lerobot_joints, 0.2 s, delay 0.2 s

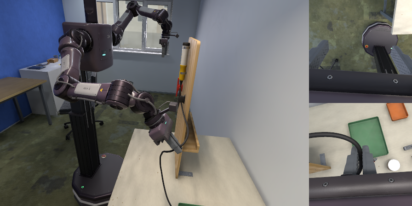R joints 33 49 -2 65 -58 -31 55, 663 -527 375, 67 -3 -74, -4 -100 0, 7. L joints -22 139 27 103 -73 42 131, 464 325 562, 0 0 -100, 0 -100 0, 110. Torso joints 945. Base. Camera 652 -983 760, -16 89 -43, 98 21 6
{"right_j1.pos": 33.1, "right_j2.pos": 49.2, "right_j3.pos": -2.4, "right_j4.pos": 64.8, "right_j5.pos": -57.6, "right_j6.pos": -31.3, "right_j7.pos": 54.6, "right_grip.pos": 6, "left_j1.pos": -21.9, "left_j2.pos": 139.2, "left_j3.pos": 26.9, "left_j4.pos": 103.1, "left_j5.pos": -73.1, "left_j6.pos": 42.1, "left_j7.pos": 131.1, "left_grip.pos": 100, "t1.pos": 945.5, "forward.pos": 0.0, "left.pos": 0.0, "turn_left.pos": 0.0}

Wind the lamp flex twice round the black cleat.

{"right_j1.pos": 45.5, "right_j2.pos": 50.9, "right_j3.pos": -1.2, "right_j4.pos": 66.5, "right_j5.pos": -73.5, "right_j6.pos": -37.7, "right_j7.pos": 64.5, "right_grip.pos": 5, "left_j1.pos": -21.8, "left_j2.pos": 139.1, "left_j3.pos": 26.9, "left_j4.pos": 103.1, "left_j5.pos": -73.1, "left_j6.pos": 42.1, "left_j7.pos": 131.1, "left_grip.pos": 100, "t1.pos": 945.5, "forward.pos": 0.0, "left.pos": 0.2, "turn_left.pos": 0.0}
